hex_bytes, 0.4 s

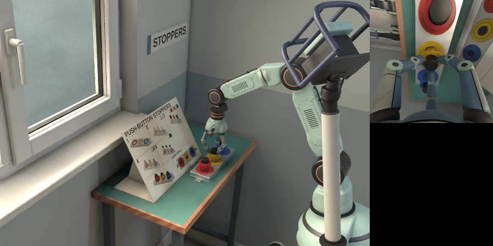R 177 918 1615, 1 100 -1, -64 2 77, 34, tips 0 -26 147, 21 12 147, -22 12 146. Base. Camera 997, 2 44 90, 100 -5 0

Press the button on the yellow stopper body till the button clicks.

8007FF7C4800800800BC98008147FF7F47EE7FF80C7FB7FF800800800
